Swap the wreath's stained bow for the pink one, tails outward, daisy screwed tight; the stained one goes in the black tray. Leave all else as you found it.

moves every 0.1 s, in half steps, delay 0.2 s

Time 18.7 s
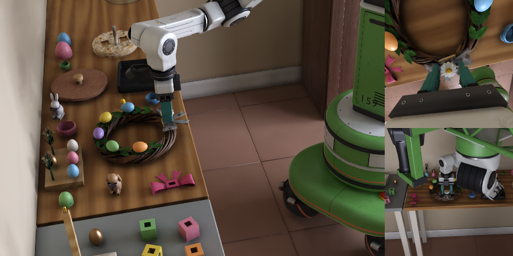C537 R468763620500600500503500600045e518714686

R500496500500612500500
R500498500500610500500e501502498
R501500498500610500500e498494503
R499498502500612500484
R500498500500584500500
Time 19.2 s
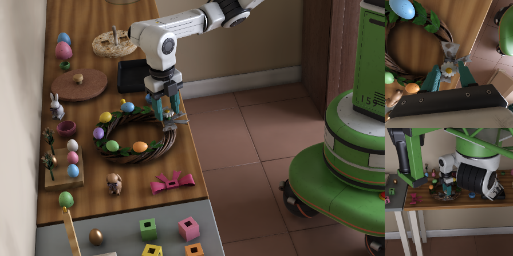C537 R468762619500600500582500557045e518714685

R503500499500538500500
hold
hold
hold
hold
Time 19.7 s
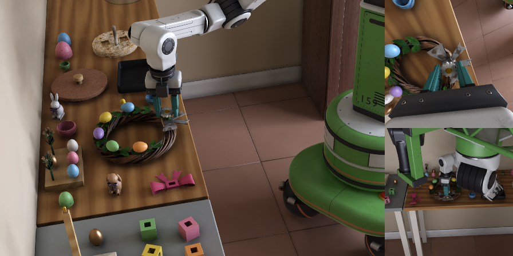C537 R468762620500600500600500492038e519715685

R498500499500470500493e486478514
R500504500500426500504
R499506502500398500500
R499506502500390500500e486476514
R500506500500388500500
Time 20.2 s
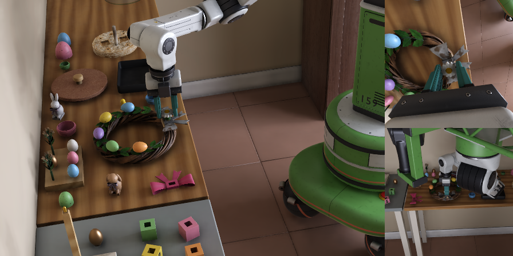C537 R468762619500600500599500517035e516711687

R502506501502388501500e486476510
R502506501502388501500
R502506501500388500500e488480507
R501506503503388499500e497498501
R501506503502388501500e501504498
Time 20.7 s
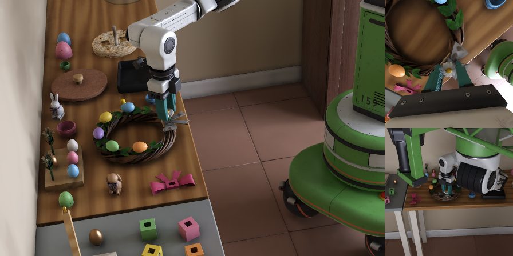C537 R468762619499600500546500589035e511703691

R501506503502388501500e504506498
R501506503502388501500e500498500
R501506503502388501500e501502498
R501506503502388501500e500502500
R501506503502388501500e501504498
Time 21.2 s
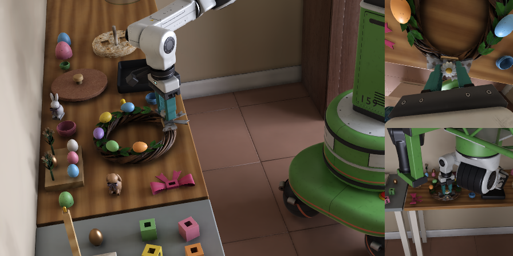C537 R468762619500600499438500579035e511702691

R501506503502386501500e499498502
R501506503503386502500e500500500
R501506503503388502500e503506499
R501506503502388501500e503504499
R501506503502388501500e503502502
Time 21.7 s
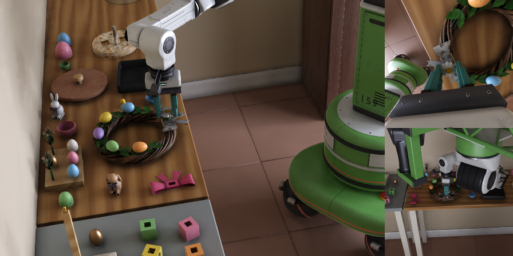C537 R468762619500600500401500486035e510702691

R501506503502388501500e501500503
R499506502500388500500e504506501
R499506502500388500500e501500503
R499506502502388501500e502502501
R499506502502388501500e501498503
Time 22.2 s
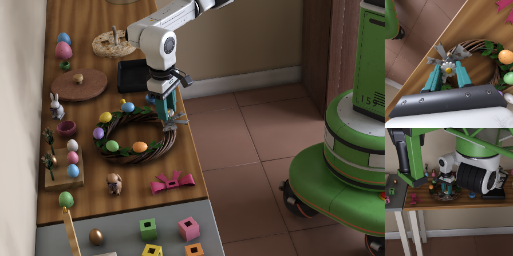C537 R468762619500600500461500408035e510702691

R499506502500388500500e494486506
R499506502500416500500
R499506502502460501500
hold
hold
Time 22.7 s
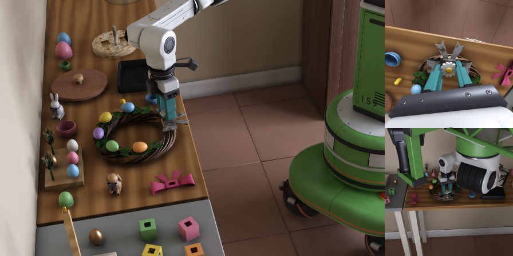C537 R468762619500600500553500415035e509699692

R499506502500500500510
hold
hold
hold
hold
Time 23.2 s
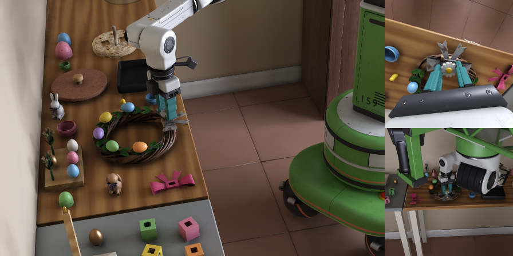C537 R468762619500600500557500418035e509698692

hold
R500498500500512500500
R500498500500552500500e509516497
R500500500500590500500e516528494
R500500500499608502500e517532492
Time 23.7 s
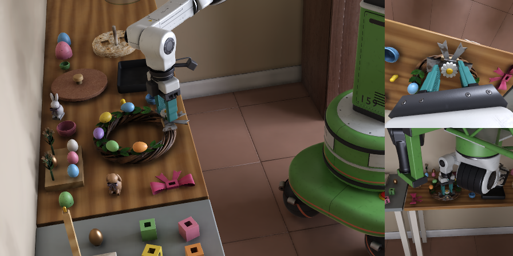C537 R468763620500600500554500416045e509699692

R500498500500610500500e518532491
R502498501500610500500
R501498498500612500500e519532486
R500498500500612500500
R501500498500610500500e521534483
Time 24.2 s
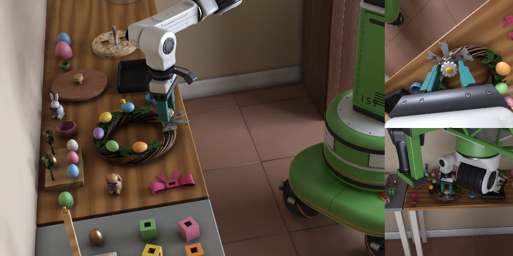C537 R468762620500600500464500407045e513707689

R500500500500610500500
R500500500500612500500e513516492
R499498502502612501500e503502499
R500498500500612500500e499498502
R500498500499612502500e501500503
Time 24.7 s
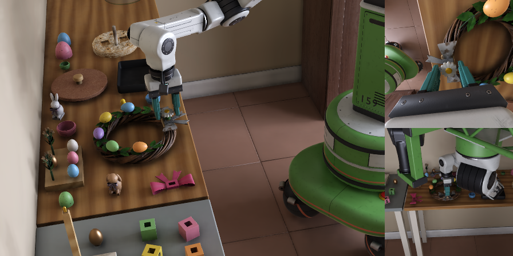C537 R468762619500600500404500474045e518714686

R500498500499612502500e501500503
R502500501500610500500e500498500
R500500500500610500500e500500500
R500500500500612500500e500500500
R500498500500612500500e500500500
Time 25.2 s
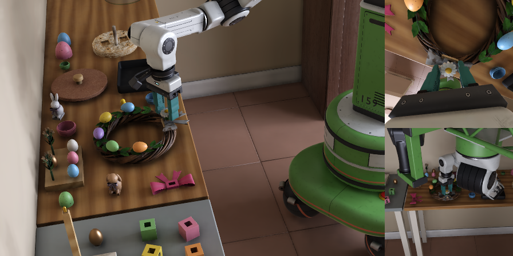C537 R468762620499600500436500577045e518714686

R500498500500612500500e500500500
R501498498500610500500e500500500
R500498500500610500500e499498502
R500498500499612502500e501500503
R502500501499612502500e501500503
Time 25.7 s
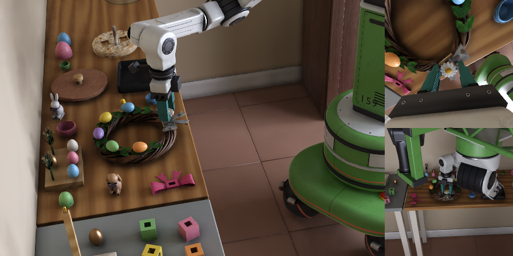C537 R468762620500600500524500597045e517714686

R502500501498612499500e500498500
R500498500498612499500e501500498
R500498500500600500484
R500500500500560500500
hold
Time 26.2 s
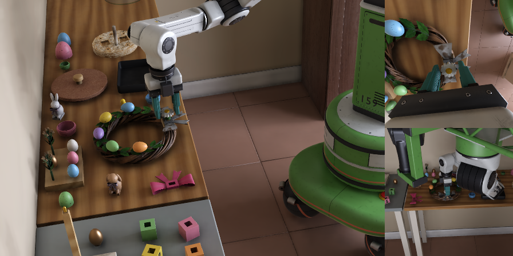C537 R468762620500600500596500529045e518713686

R500498500500504500500
hold
hold
R500500500500488500500
R500502500500448500494e479470517
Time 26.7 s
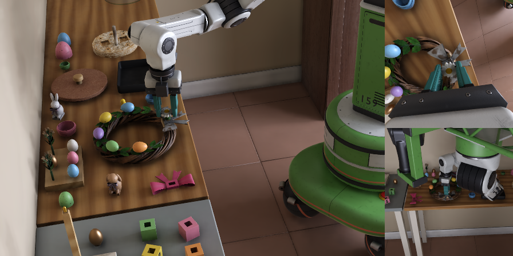C537 R468762620500600500600500491035e518715685

R500506500500410500500
R500506500500392500500e479468517
R502506501502388501500e487480508
R502506501502388501500
R502506501502388501500e483472511
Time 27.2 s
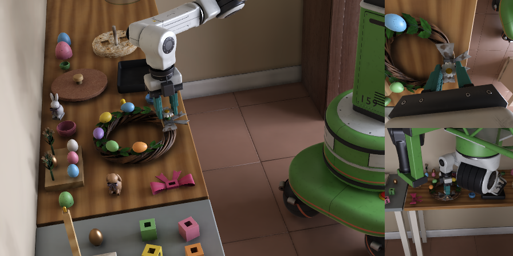C537 R468762619500600500593500536034e514708689

R502506501502388501500e486476507
R503506502503388499500e492486504
R503506502503388499500e501502498
R503506502503388499500e504506498
R502506504503388499500e503504499
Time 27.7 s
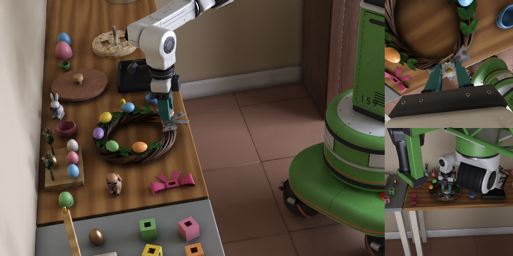C537 R468762619499600500506500600034e510702691

R502506504502388501500e500500500
R501506503502388501500e500500500
R501506503502388501500e502506497
R501506503502390501500e500502500
R501506503503390502500e500502500
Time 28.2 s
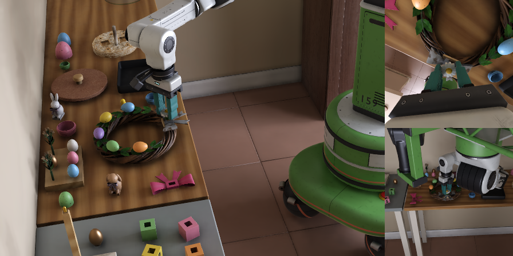C537 R468762619500600499417500555034e510702691

R499506504503388502500e500500500
R499506504502388501500e504506501
R498506503502388501500e501500503
R498506503502388501500e502502501
R498506503502388501500e503504499
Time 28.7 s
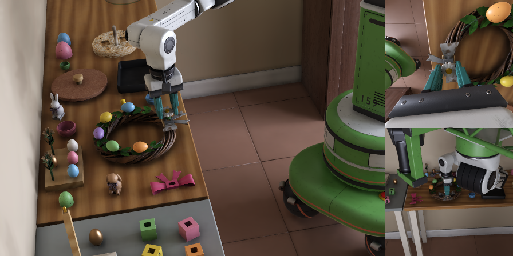C537 R468762619500600500410500457034e510702691

R498506503502388501500e503504499
R497506501500388500500e504506501
R497506501500390500500e502500501
R497506501501388503500e493486503
R497506501501398503500
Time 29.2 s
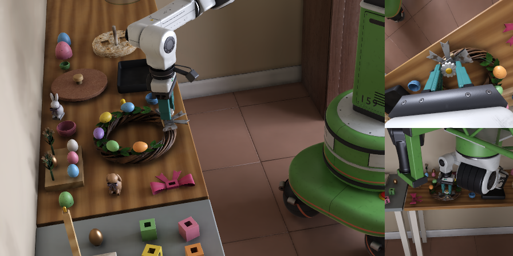C537 R469762619500600500491500400034e510702691

R497506501500438500500e493488503
hold
hold
R498506499499500502511
hold
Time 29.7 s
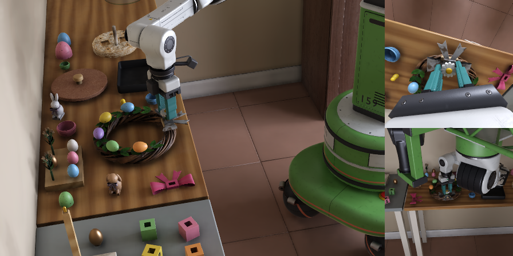C537 R468762620500600500557500418034e509699692

hold
hold
R500502500500502500500
R500498500500530500500
R500498500500574500500e509518494
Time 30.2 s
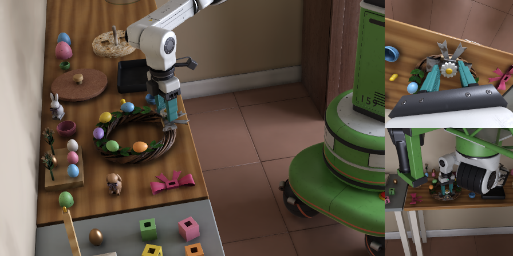C537 R468763620500600500557500418045e509699692

R500498500500602500500e516530491
R500498500500610500500
R500498500500612500500e518532488
R500500500500612500500
R501500498500610500500e522534486
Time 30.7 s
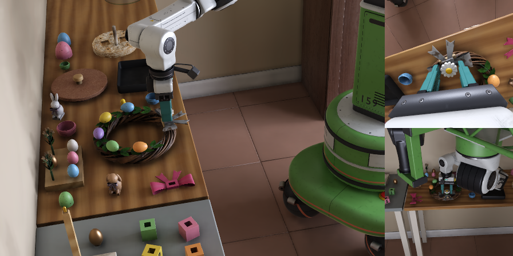C537 R468762620500600500504500400045e511704690

R500498500499610502500
R500500500499612502500e523534484
R499500502500612500500e512520489
R503500499500610500500
R500498500500610500500e501502498
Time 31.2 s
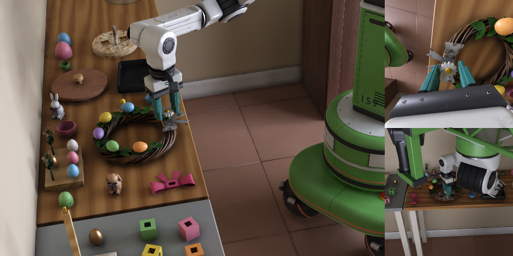C537 R468762620499600500411499455045e517712687

R500498500500612500500e496494502
R499498502500612500500
R500500500499612502500e502502501
R501500498499610502500e499500502
R500498500500610500500e500498500
